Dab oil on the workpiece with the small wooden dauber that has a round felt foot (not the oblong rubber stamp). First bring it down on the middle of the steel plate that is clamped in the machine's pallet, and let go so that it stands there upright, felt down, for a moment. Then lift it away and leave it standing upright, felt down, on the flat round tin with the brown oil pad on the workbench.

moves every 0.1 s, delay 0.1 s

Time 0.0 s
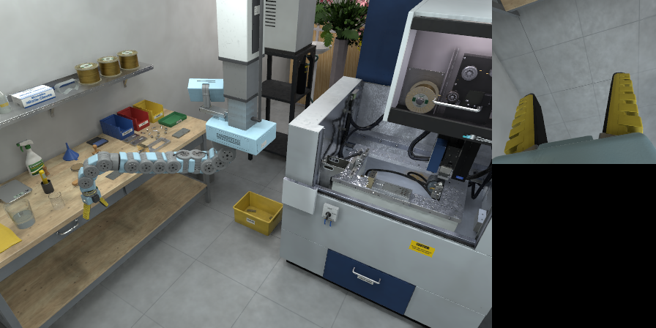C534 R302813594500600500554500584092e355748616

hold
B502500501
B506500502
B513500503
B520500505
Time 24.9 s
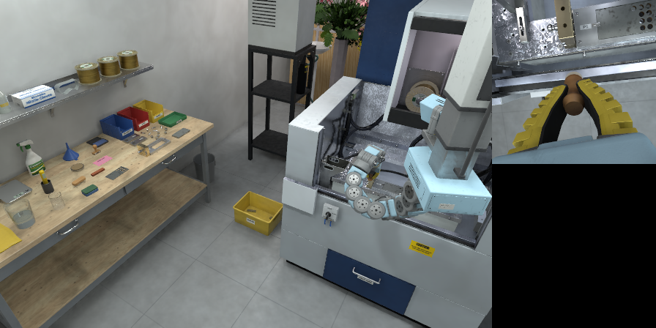C534 R692806661517592535590500457009e644770601

B475446496
B474445495
B476446496
B478449496
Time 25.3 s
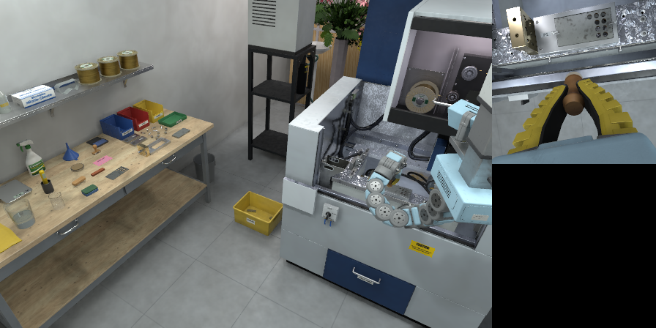C534 R717807646517592535590500456009e668770588

B480456497
B484465497
B489475498
B494486499
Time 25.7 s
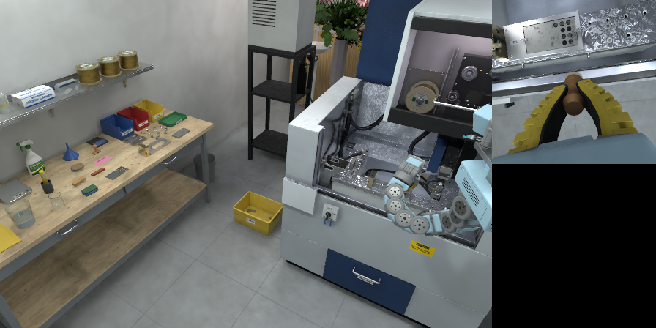C534 R734807636518592535589500455009e684770578

hold
hold
hold
hold
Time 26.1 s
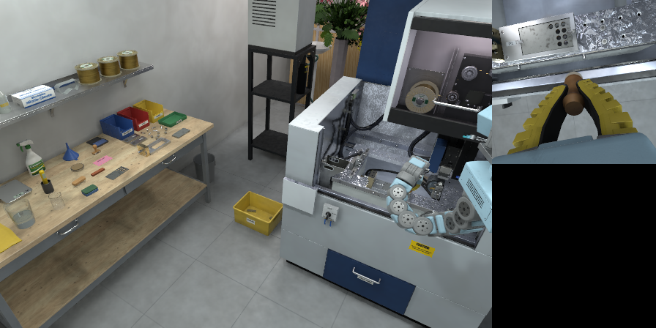C534 R734806636518592535589500455009e685770578

hold
hold
R501502509
R502504520
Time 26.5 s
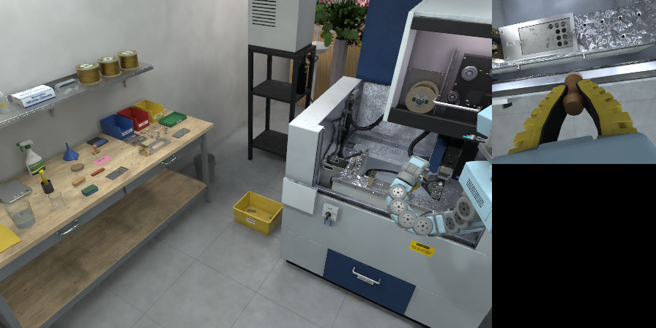C534 R734807637518592534589499455009e686771579

R503505528e516520524
R502506532
R504506538
R505507544e528510527
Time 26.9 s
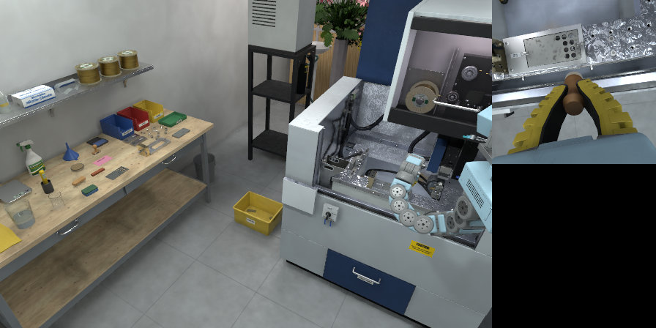C534 R736810652519592533589498455009e695778590

R505509547
R502515550
R503515542499499503500
R501514532497498505500
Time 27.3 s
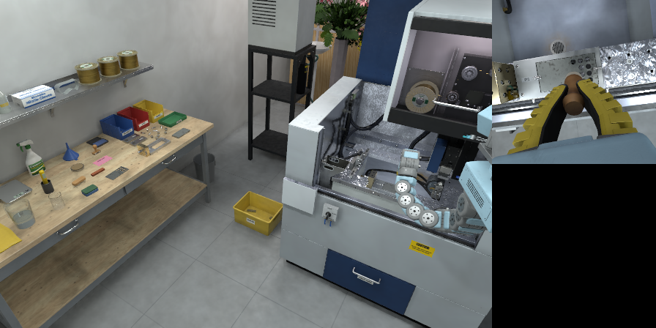C534 R738815669519593532589497454009e706780600

R501516523493499507500
R500518512489499508500e549488524
R500517504488499509500e549486519
R500517499489499509500e544489517
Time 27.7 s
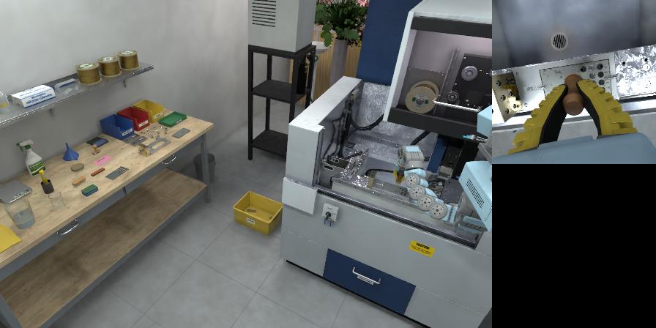C534 R738823678510598516589498455009e729777613

R500516498490500507500e536491516
R501514499491500506500e529493515
R500510499493500505500e522493513
R499509499495500503500e516493509
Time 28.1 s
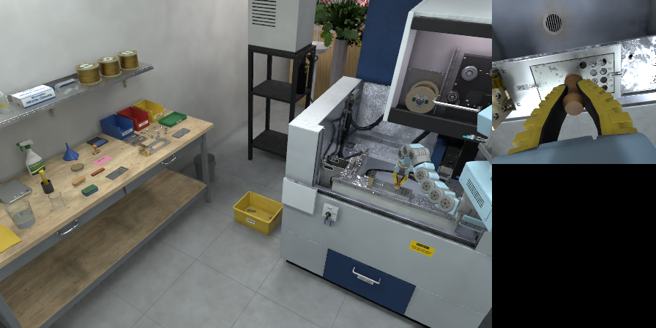C534 R738830677502600502589499455009e742773620

R499507500497500502500e510495504
R500506500e506499502
R500504500e503500498
hold
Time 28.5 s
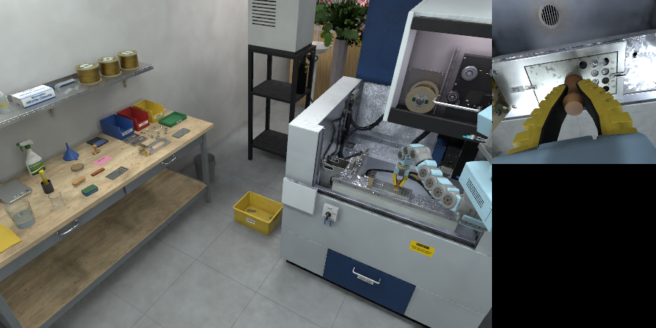C534 R738832677500600500590500455009e745772622

hold
hold
R500501500500500500540
R500501500500500500540
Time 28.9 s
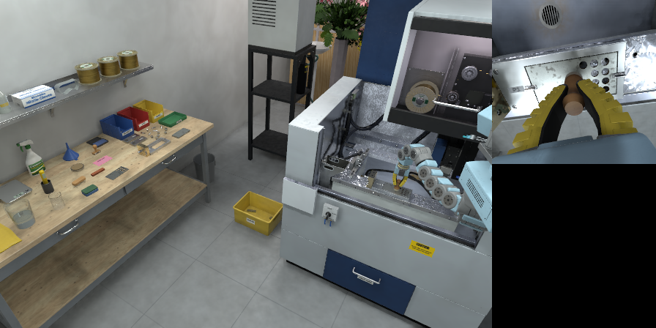C534 R738832677500600500589500455014e746772621

R500501500500500500540
R500500500500500500529
hold
hold
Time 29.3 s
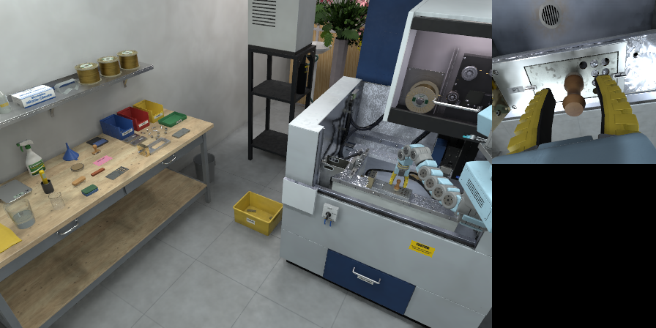C534 R738833677500600500589500455060e746772621

hold
hold
hold
hold
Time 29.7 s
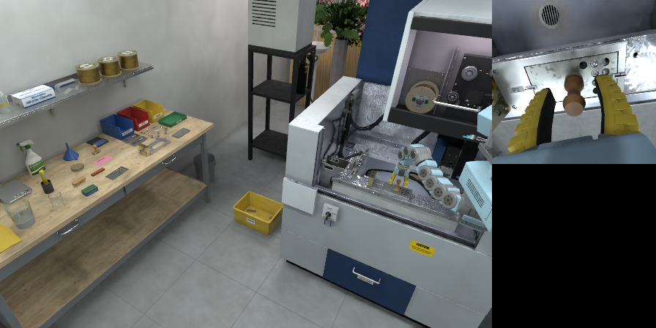C534 R738833677500600500589500455060e745772621

hold
hold
hold
hold
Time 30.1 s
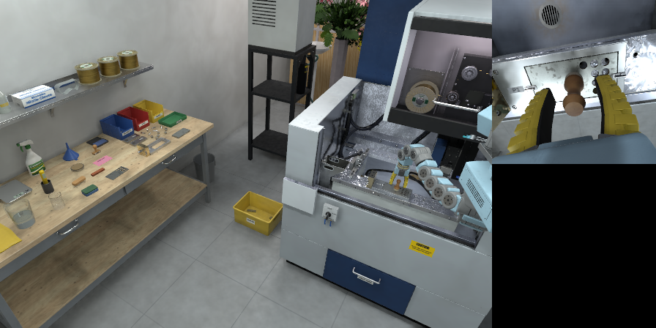C534 R738833677500600500589500455060e746772621

hold
hold
hold
hold
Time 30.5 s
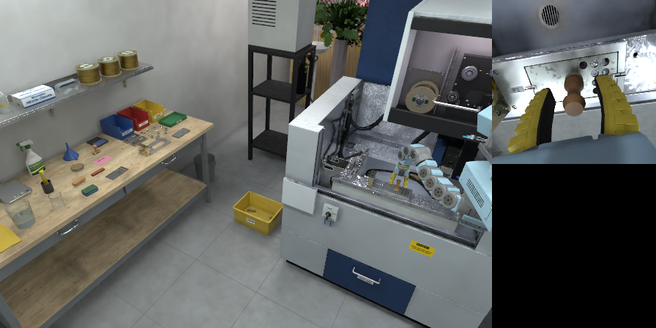C534 R738833677500600500589500455060e746772621

R500500500500500500460
R500500500500500500460
R500500500500500500460
hold
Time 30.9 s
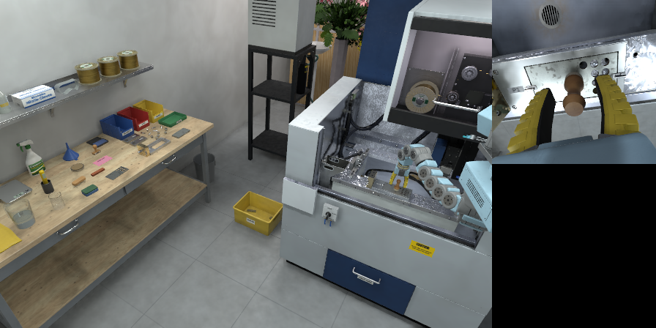C534 R738833677500600500589500455060e746772621

hold
hold
R500500500500500500460
R500500500500500500469
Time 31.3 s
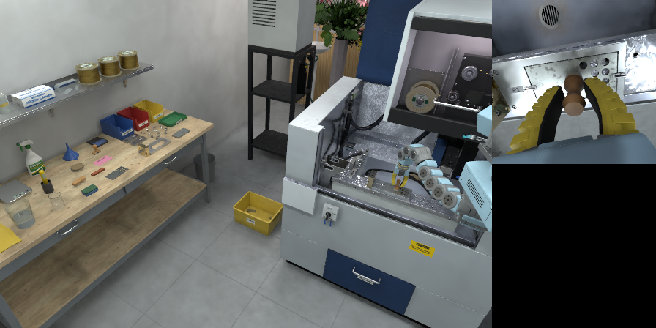C534 R738833677500600500589500455013e745772621

hold
hold
R500499500501500500500
R500495500503500499500e501496494
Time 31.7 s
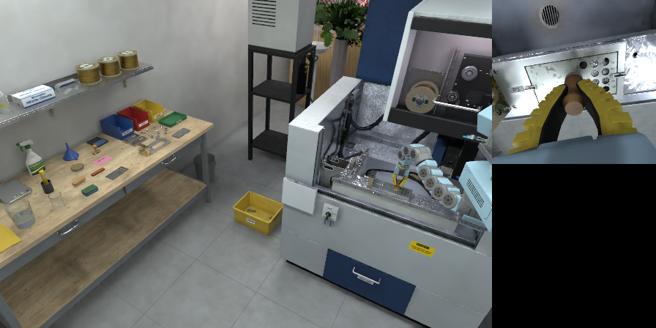C534 R738832677500600500589500455009e745772621

R500490500505500497500e500492490
R501484500507500496500e497492486
R499481501508500496500e487498483
R499479502509500496500e473507484
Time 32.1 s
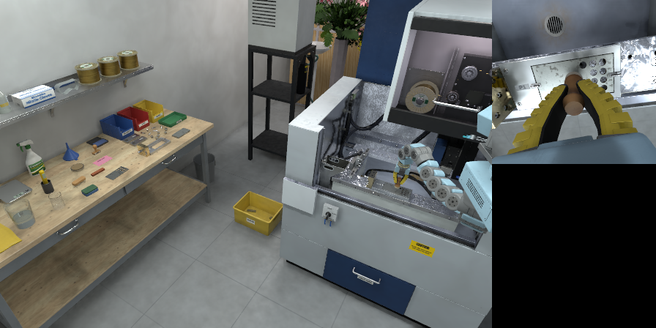C534 R738826678505599511590500456009e743769615

R500478502510500495500e462511484
R501480500509500494500e457511486
R501480500509500494500e460507488
R500482501508501494500e468503490
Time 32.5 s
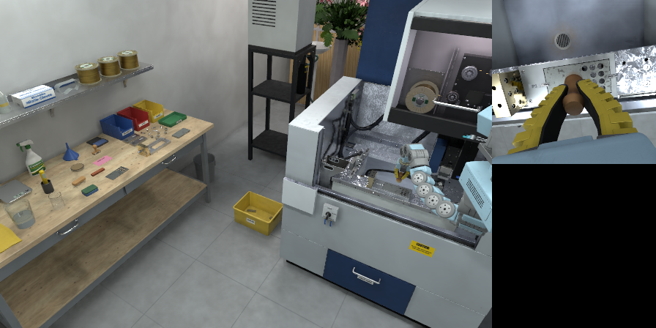C534 R738816678511596526590502456009e727773608

R500488500506501495500e478501492
R500493500e488501496
R500497500
hold
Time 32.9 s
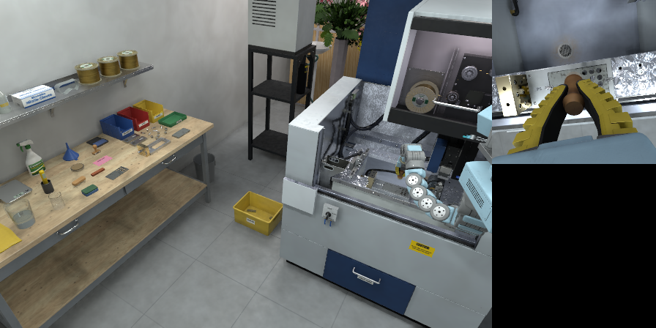C534 R739812678515594531589500455009e721774606

hold
hold
hold
hold
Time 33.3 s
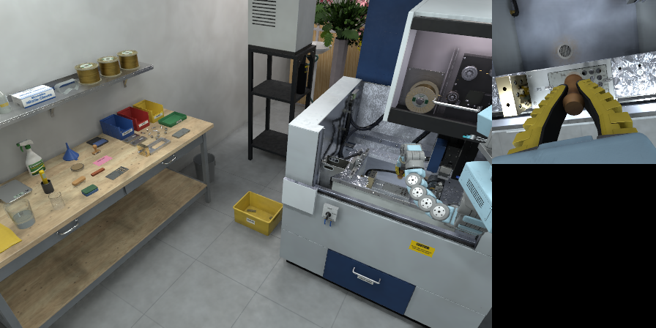C534 R738812678515594531589500455009e721774606

R499500501
hold
R500500500
hold
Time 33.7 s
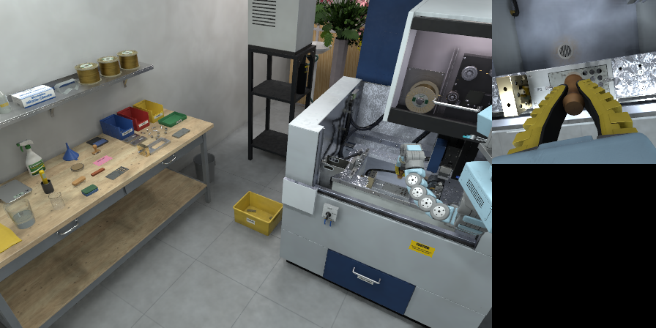C534 R738812678515594531589500455009e721774607

hold
B501502502
B502505509
B504511520
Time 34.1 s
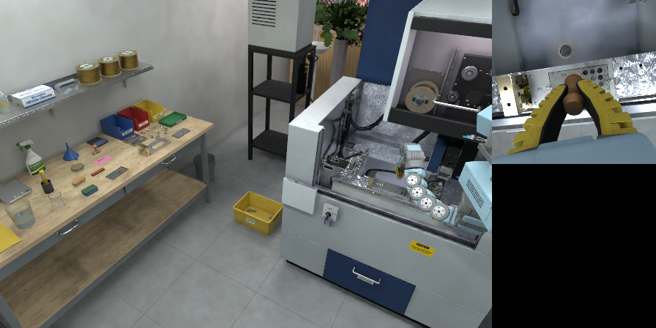C534 R735812679515594531590500456009e719774607

B508516532
B511522542
B513527551
B517530559
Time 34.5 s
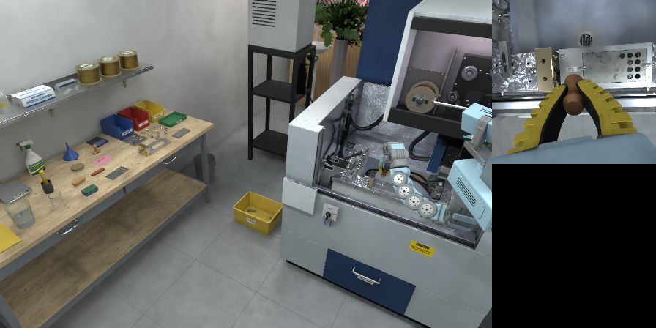C534 R708812682512594532594500466009e703774609

B520533565
B524535570
B527536574
B529535576
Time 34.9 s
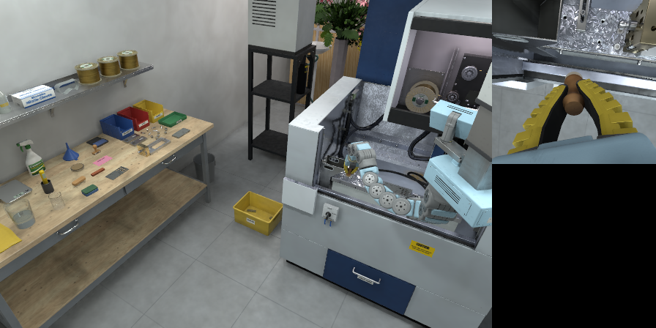C534 R646812684504594534599500489009e654774611

B532533576
B533530574
B533527570
B532523566
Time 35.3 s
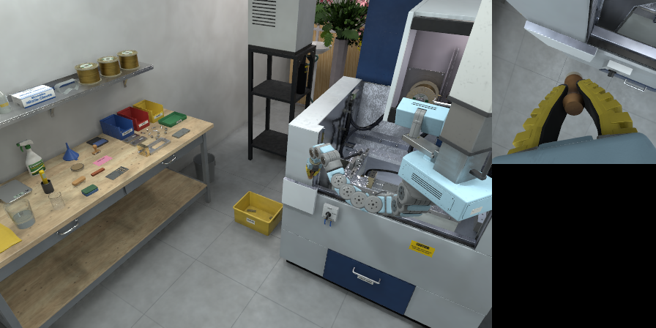C534 R588812675496594534599500512009e613774606

B529519560
B526515552
B522511543
B517508532
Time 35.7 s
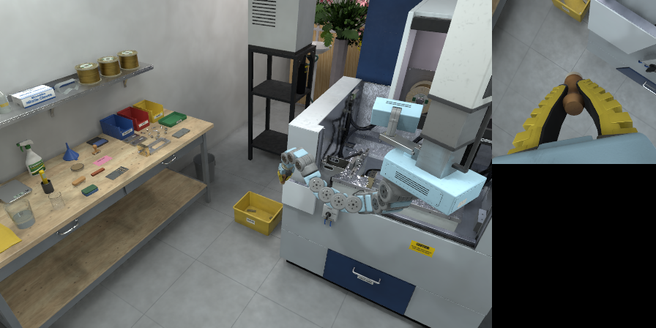C534 R551812664490594533596500528009e587774599

B511505522
B505503511
B502501503
B503500500
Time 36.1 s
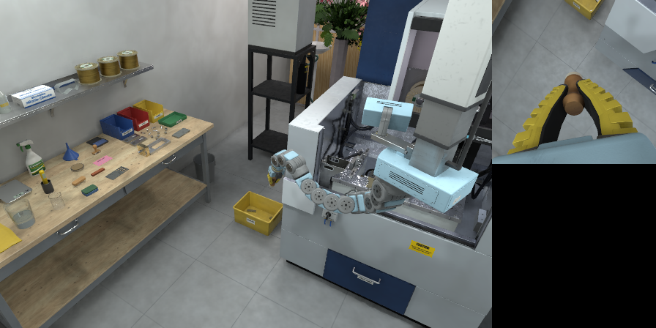C534 R542812660489594532595500532009e581774597

B506502501
B509504503
B513505504
B516506505
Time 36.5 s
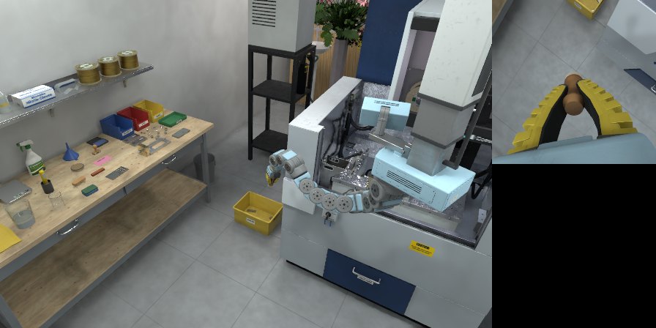C534 R538812661488594532594500533009e577774599

B519507506
B522508506
B524509507
B527510508
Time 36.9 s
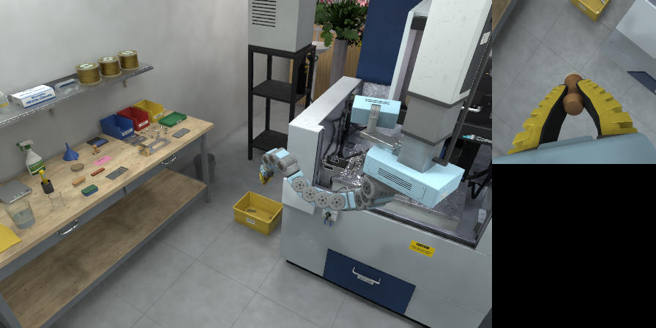C534 R526812664488594532594500535009e567774602

B530510509
B533511509
B536512510
B539513511
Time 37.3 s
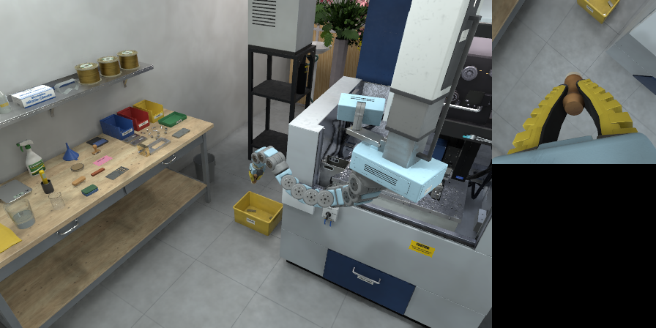C534 R510812668487594532593500538009e552774608

B542514512
B544514512
B547514513
B550514514
